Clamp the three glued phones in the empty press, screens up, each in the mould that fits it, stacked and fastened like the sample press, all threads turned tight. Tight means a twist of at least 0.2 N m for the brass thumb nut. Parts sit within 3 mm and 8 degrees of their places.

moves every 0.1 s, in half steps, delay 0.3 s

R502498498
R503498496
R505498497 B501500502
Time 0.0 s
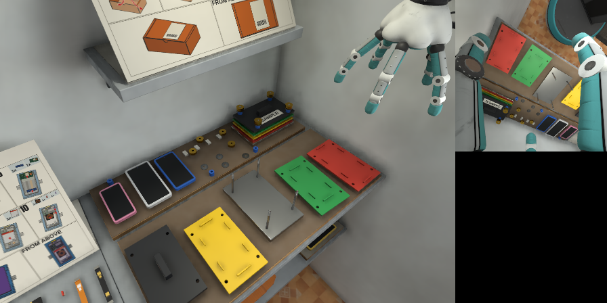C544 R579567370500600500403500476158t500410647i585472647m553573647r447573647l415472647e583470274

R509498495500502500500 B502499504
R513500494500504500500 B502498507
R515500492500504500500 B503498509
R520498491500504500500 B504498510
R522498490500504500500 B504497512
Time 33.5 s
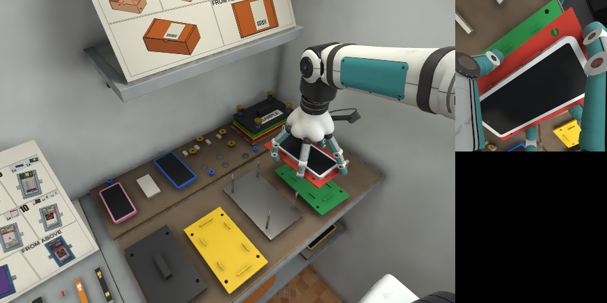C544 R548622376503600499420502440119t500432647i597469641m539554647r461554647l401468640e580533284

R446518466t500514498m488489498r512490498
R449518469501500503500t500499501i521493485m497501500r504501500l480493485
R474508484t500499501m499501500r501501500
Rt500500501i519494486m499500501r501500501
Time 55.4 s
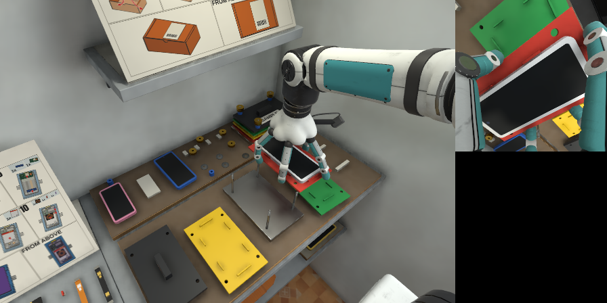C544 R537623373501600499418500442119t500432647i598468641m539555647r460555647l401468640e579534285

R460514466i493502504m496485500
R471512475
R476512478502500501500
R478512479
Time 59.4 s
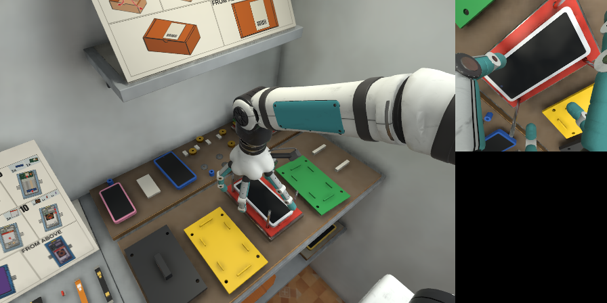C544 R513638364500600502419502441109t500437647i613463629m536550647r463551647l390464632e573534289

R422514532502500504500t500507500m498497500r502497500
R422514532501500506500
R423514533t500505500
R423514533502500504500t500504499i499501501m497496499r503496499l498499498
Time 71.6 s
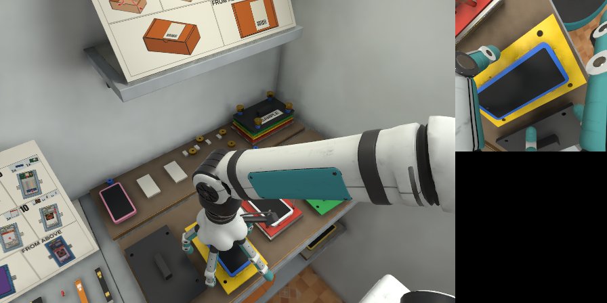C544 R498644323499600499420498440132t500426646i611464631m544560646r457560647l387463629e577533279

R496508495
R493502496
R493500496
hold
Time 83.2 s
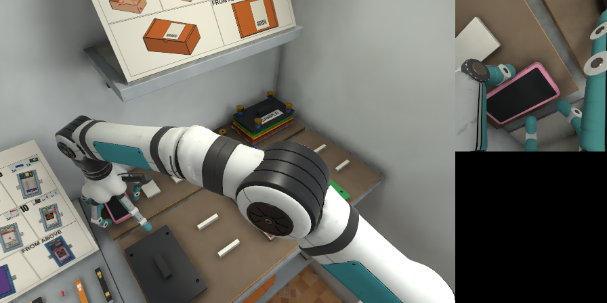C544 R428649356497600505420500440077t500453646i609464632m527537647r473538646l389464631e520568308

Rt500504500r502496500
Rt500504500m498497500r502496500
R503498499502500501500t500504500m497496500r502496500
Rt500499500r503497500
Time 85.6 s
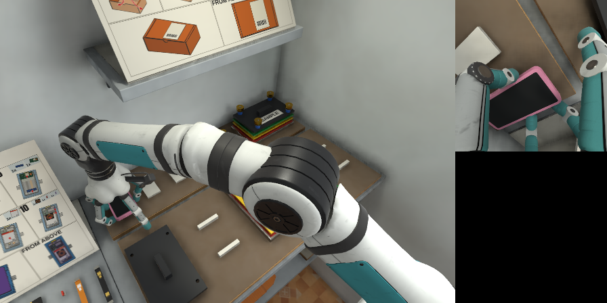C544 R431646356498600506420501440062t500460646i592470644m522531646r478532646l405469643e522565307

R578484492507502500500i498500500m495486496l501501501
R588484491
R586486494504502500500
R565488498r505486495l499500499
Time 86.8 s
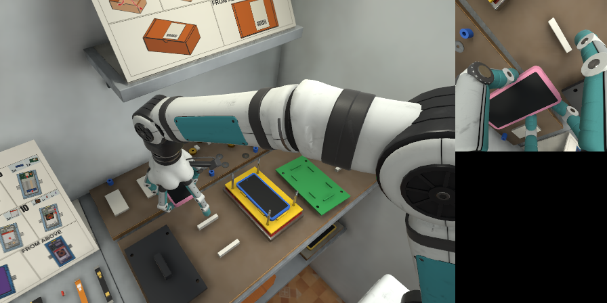C544 R471633358498599511419505442062t500460646i589471645m522531646r477531646l406469643e552541297

R576466509499502497500
R559478508
R545488507498502499500
R553494509
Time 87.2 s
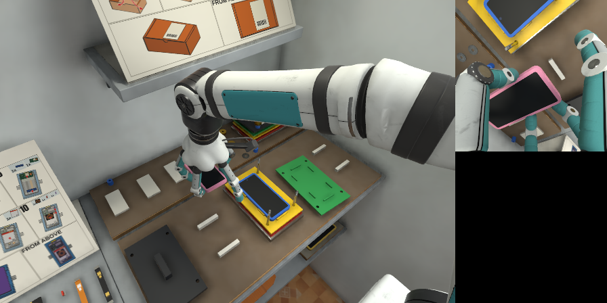C544 R492623361499600509418504443062t500460647i589471645m522531646r478531646l406469643e567535290

R572494514t500519493m497486496r504485495l501501500
R592496514498502499500
R603496516
R607494521498502499500r503485495l504501502
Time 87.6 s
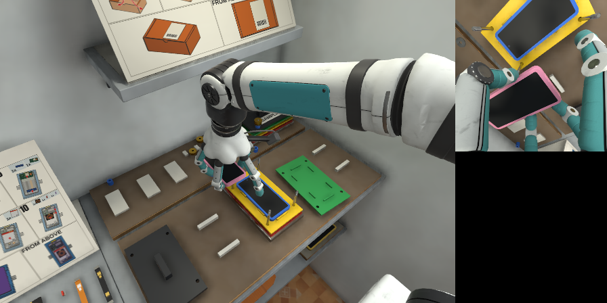C544 R502621363499600508417504444062t500460647i589471645m522531646r478531646l407469643e571534287

R607494524
R605500527499502497500
R604506529
R601520527500502496500
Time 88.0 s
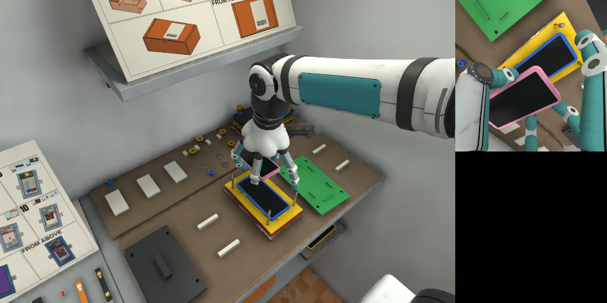C544 R524621367499600507417503445062t500460646i589471645m523531646r477531646l408470644e579533281

R596536519502502497500
R589554508502502497500
R580564495504502498500
R567566487
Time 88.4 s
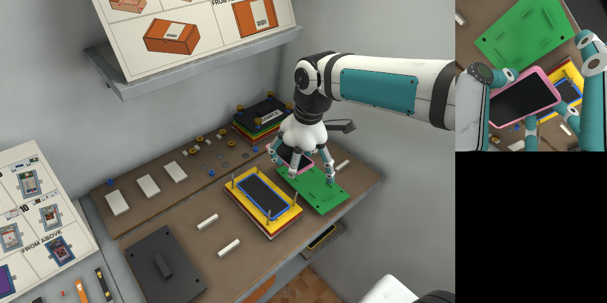C544 R546624372501600506416504446062t500460647i589471645m523531646r477531646l409470644e582533278

R551560487504500498500
R531550491
R512538496
R503520499
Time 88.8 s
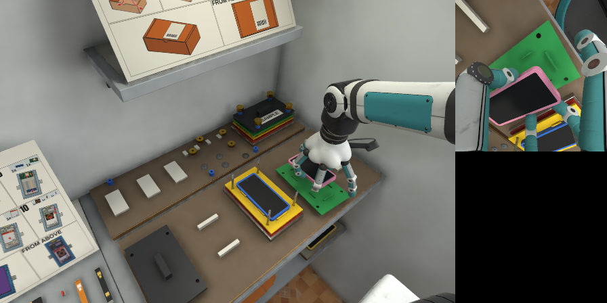C544 R563639371502600508416506447062t500459647i589471645m522531646r477531646l411471645e582533276

Rm498486496r502484495
hold
hold
R500506500501502506500
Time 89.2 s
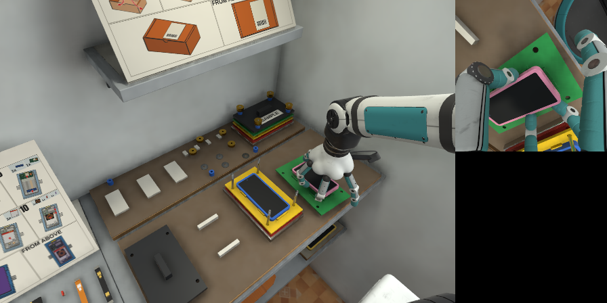C544 R565645371502600509416507447062t500459647i589471645m522531646r477531646l411471645e582533278

R499512502501502510500t500518494m499487497r501486496
R497510501m500487497
R496506502500500504500t500513496m498492498r503491497
R496504502t500505498m500497499r500496499
Rt500500499m500501500r499500500
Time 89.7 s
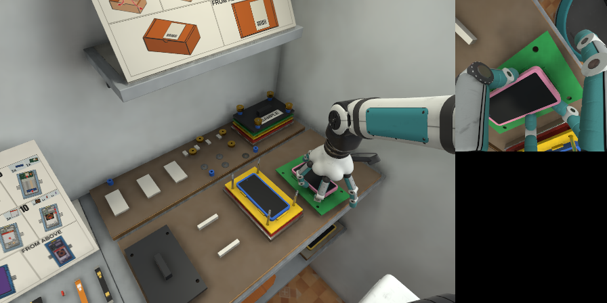C544 R564646371499600509415504447062t500459647i589471645m522531646r477530646l411471645e582533279

Rt500500499r499501500
Rt500501500m500502500r499501500
Rt500501500m501502500r498501500
Rt500498500i503499499m503505501r497504500l497499499
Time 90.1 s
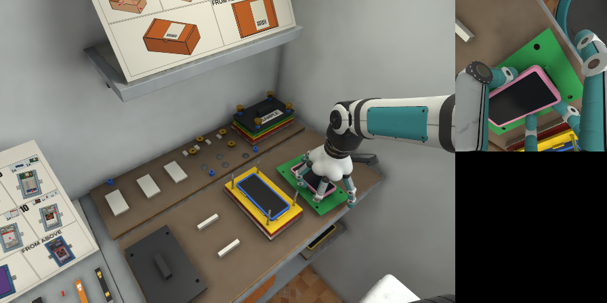C544 R563647371497600509415502447064t500457646i589471645m523530645r478531646l411471645e582533279

Rm503505501
Rm503505501
Rt500501500m501502500r499501500
Rt500501500i509497495l492497495
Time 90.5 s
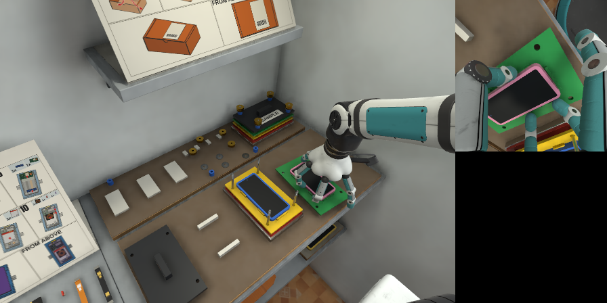C544 R563647371497600509415502447070t500455646i591470644m525534646r475534646l408470644e582533280

hold
Ri512496492r500501500l490497494
R499498497i511497492l490497493
R498498496i511497492l491498493
R497498498i508498494l492498493
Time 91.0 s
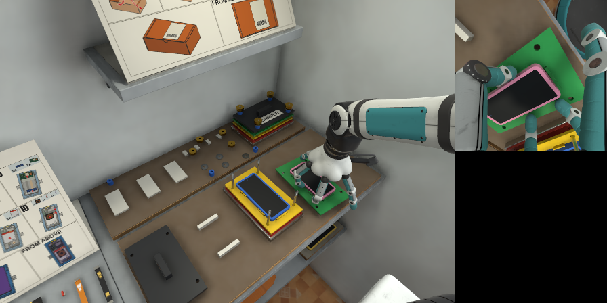C544 R563647371497600509415502447072t500455646i597468641m526536646r474535646l403468641e582533280

R497500498t500498500m502502500r498502500l496499497
Rt500494500i502499498m504505500r496505500
R499498497t500491500i502499498m505507500r494507500l496499497
Rt500489500m506509500r494509500l496499496
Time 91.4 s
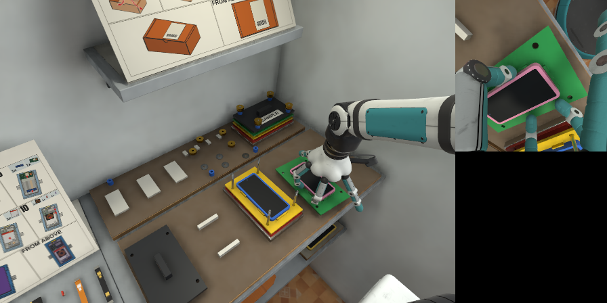C544 R563647371497600509415502447073t500455646i611464631m526536646r474536646l393466635e582533279

Rt500489500m507509500r493510500l497499497
R502500501t500489500m507510500r493510500l497499497
Rt500489500m507510500r493510500
Rt500489500m508511500r493510500
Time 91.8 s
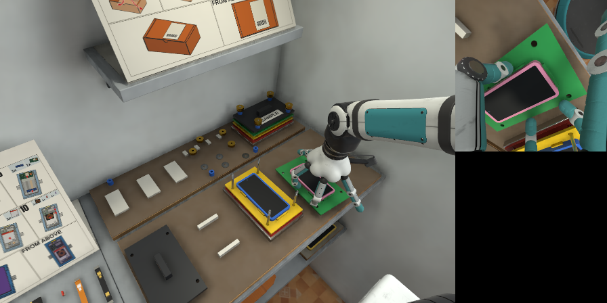C544 R562647370497600509415502447093t500445647i612463630m532544646r468544646l390465632e582533279

Rt500489500m508510500r493509500
Rm505506500
hold
hold
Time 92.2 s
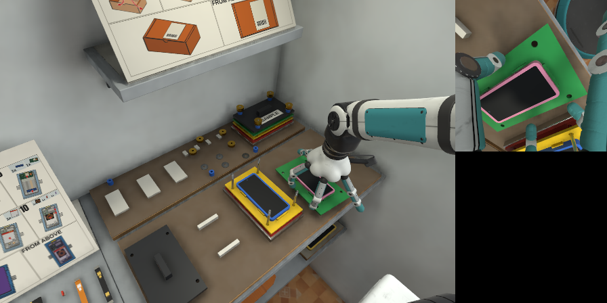C544 R562647371497600509415502447122t500431647i613463629m541556646r460556646l389464631e582533279

hold
hold
hold
hold
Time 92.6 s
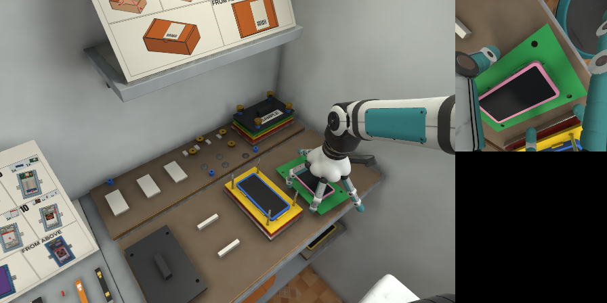C544 R562647371497600509415502447133t500426647i613463629m544560646r456560646l389464631e582533279

hold
R502490501
R503480502
R501482506498500499500
R500490507494500499500
R496496510494500499500
R496498510494500499500
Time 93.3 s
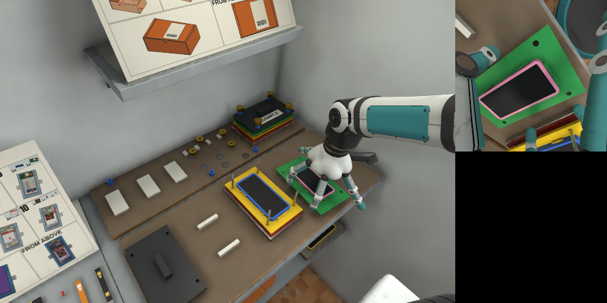C544 R563644371497600509415502447133t500426647i613463629m544560646r456560646l389464631e582533278

R496498510496500500500
R495500509496500500500
R495500509496500500500
R498502508497500498500
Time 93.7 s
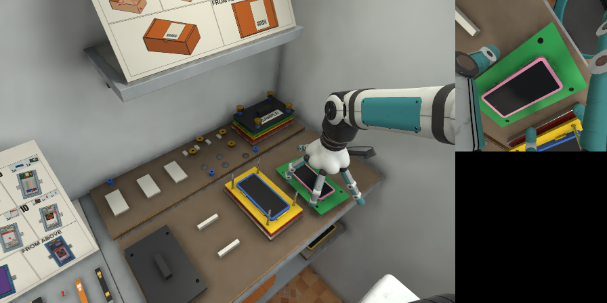C544 R562643373498600504415501447133t500426647i613463629m544560646r456560646l389464631e581533282

R498504508
R496504507498500499500
R497506505
R499508506
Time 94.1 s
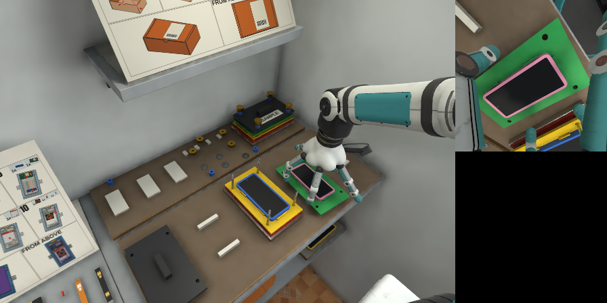C544 R561644375499600502415500447133t500426647i613463629m544560646r456560646l389464631e580534286

R499506506498500499500
R498506503
hold
R502500501
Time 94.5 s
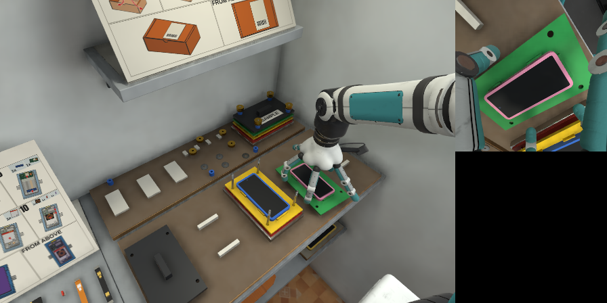C544 R560646376500600501415500447133t500426647i613463629m544560646r456560646l389464631e580534289

hold
hold
R501508498
R501518498
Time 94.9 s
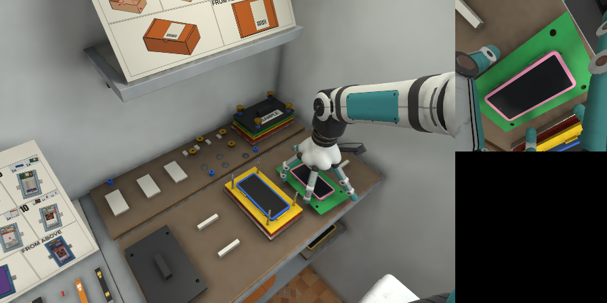C544 R559646377500600500415500447133t500426647i613463629m544560646r456560646l389464631e579534290

R500520500500502500500
R500518500t500505500m498498500r502498500l499499498
Rt500508500m496496500r504495500
Rm496496500
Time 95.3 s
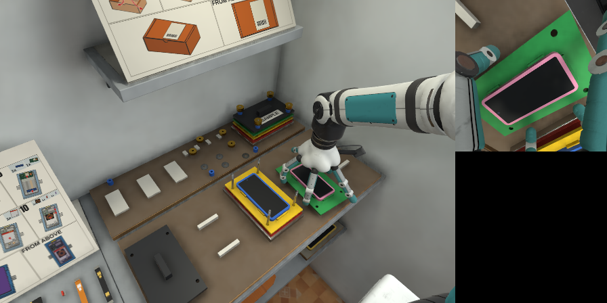C544 R559649377500600500415500447133t500426647i613463629m544560646r456560646l389464631e579534291

Rt500502500m497495500r504495500
Rt500496500m500499500r501499500
Rt500503501i499500501m497495501r504495501l497499497
Rt500511501i496501503m494492501r506491501l499500500
R503500499t500516500i493502506m491488500r509488500l503501503
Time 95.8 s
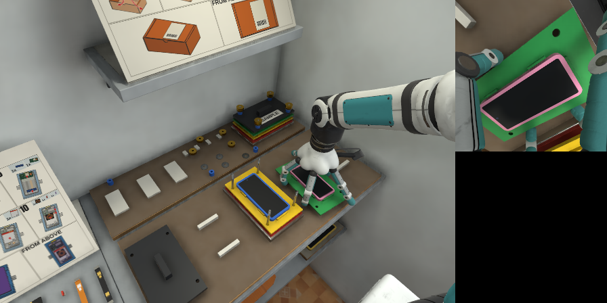C544 R559651377500600500415500448123t500431647i613463629m541557646r459556646l391464633e579535292

Ri494502505l505502504
Rt500516499i494502505m492486500r509486500l506502505
Ri494502505r508486500l506502505
Ri494502505l505502504
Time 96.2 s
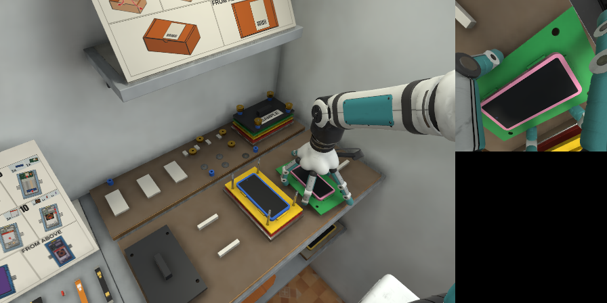C544 R559651377500600500415500448119t500431647i608465634m538555647r462554647l393465634e579535292

Ri494502504l503501502
Ri497501502r507487500
R500498500
R500486500i497501502m493487500r507486500
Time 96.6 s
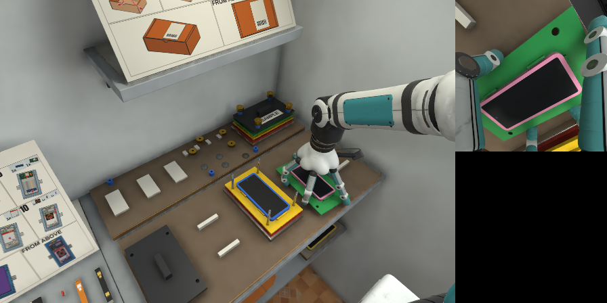C544 R559651377500600500415500448118t500431647i600467640m538554647r462554647l399467639e579535292

R501472503
R496454510499500502500
R490438517498498503500
R478426520
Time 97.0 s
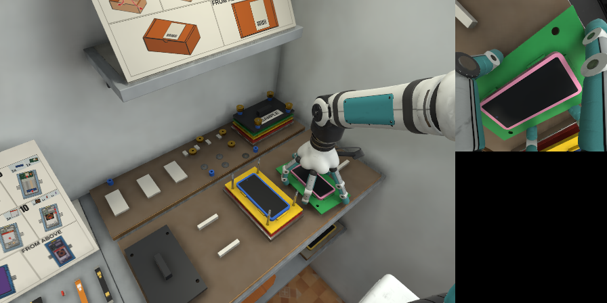C544 R559649377500600500415500448118t500431647i599467640m538554647r462554647l400468640e579535292

R466422517497496501500
R454424502497494501500t500517500m494487500r506486500
R446432488499496502500
R440450472501496503500
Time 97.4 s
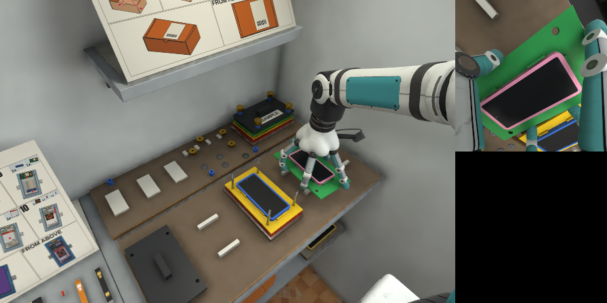C544 R554634381499600498416498447118t500431647i599468640m538554647r462554647l400468640e579534290

R439470465502496501500
R452486468500496500500
R465496474
R467502473500498500500r505486499
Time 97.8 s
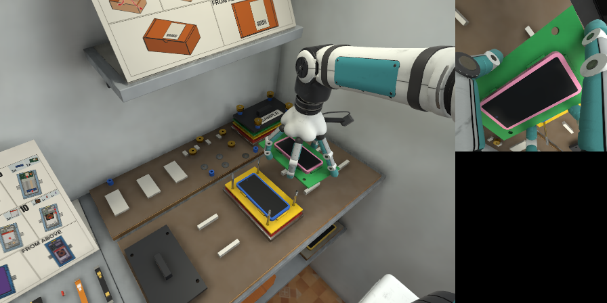C544 R543624377498600498417498444118t500431647i599468640m539554647r462554647l400468640e579534287

R463506468
R460512466503496499500
R462516467
R467514473500498500500
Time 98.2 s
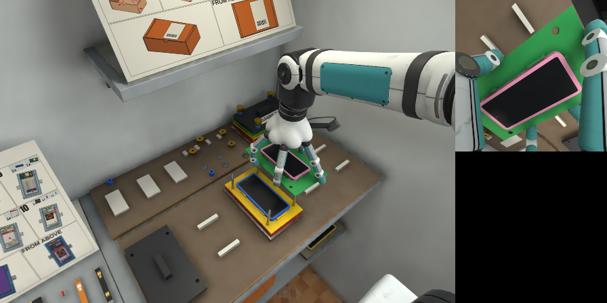C544 R534623371499600499418499443118t500431647i599468640m539554647r462553647l400468640e579533284

R474510477500498500500
R477510481m495486500
R480508483500498500500
R488504488
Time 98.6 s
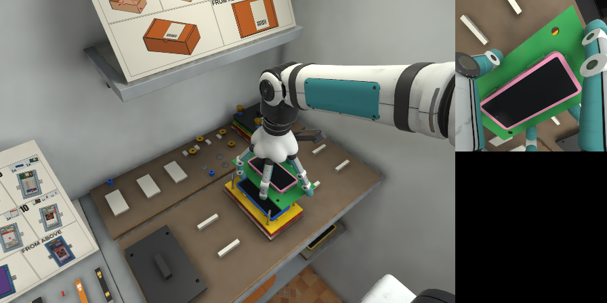C544 R525627364500600500420500441118t500431647i599468640m539554647r462553647l400467640e578533283

hold
hold
R503498499
hold
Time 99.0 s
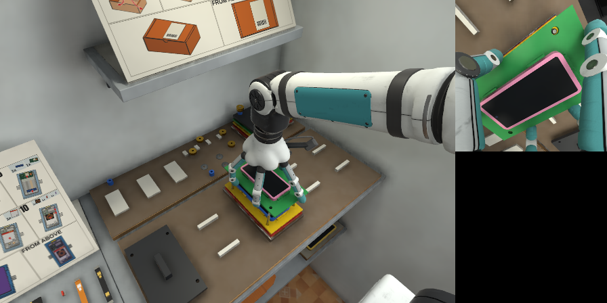C544 R522629361500600500420500440118t500431647i599467640m539553647r462553647l400467640e578533283

R501504498r504486500
R502512497
R504520498
R503526499
R502538501
